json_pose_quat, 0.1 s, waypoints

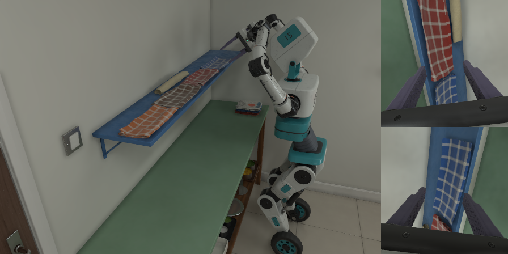R 460 -153 576, 80 8 -60, -60 -5 -80, 77. L 437 130 577, 79 7 -61, 61 6 79, 77. Base. Camera -185 1813 999, 41 -79 -44, -89 -45 -4
{"right": {"position": [0.460, -0.153, 0.576], "rotation": [0.333, -0.661, 0.602, -0.300], "gripper": 0.077}, "left": {"position": [0.437, 0.130, 0.577], "rotation": [0.297, 0.603, 0.666, 0.324], "gripper": 0.077}, "base": [0.000, 0.000, 0.000]}

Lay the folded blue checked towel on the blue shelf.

{"done": true}
